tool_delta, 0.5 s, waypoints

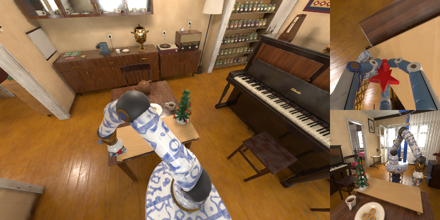R -296 724 296, 0 100 0, 62 0 79, 14, tips 0 -15 145, 12 8 144, -13 8 144. Base. Head -18 47. Camera 806, 0 73 68, 100 0 0

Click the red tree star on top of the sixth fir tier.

R500500461500500500502t500525484i472481476m529482476 B500500500
